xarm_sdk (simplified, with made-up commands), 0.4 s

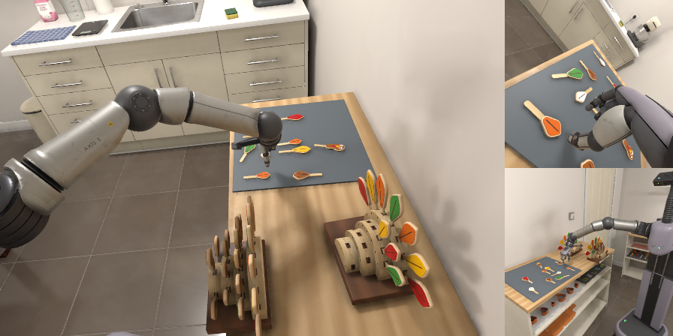R 550 -475 72, 0 0 -100, 97 24 0, 28, tips 12 11 104, 12 67 105, 6 37 62, -9 34 55. Base. Camera -177 -675 712, 70 24 -67, 23 -97 -11
arm.set_servo_cartesian([549.8, -475.2, 71.8, -179.8, 0.0, 104.0])
arm.set_gripper_position(295)
arm.move_thumb(12.2, 11.2, 104.3)
arm.move_index(12.2, 66.9, 105.4)
arm.move_middle(5.6, 36.7, 62.1)
arm.move_ring(-8.8, 34.0, 55.0)
base.move(0.0, 0.0, 0.0)

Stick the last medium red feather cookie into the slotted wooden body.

arm.set_servo_cartesian([546.4, -475.5, 73.0, -179.9, 0.1, 104.0])
arm.set_gripper_position(298)
arm.move_thumb(12.3, 11.0, 104.3)
arm.move_index(12.2, 67.1, 105.4)
arm.move_middle(5.6, 36.9, 61.9)
arm.move_ring(-8.8, 34.0, 55.1)
base.move(11.3, -2.1, 0.0)
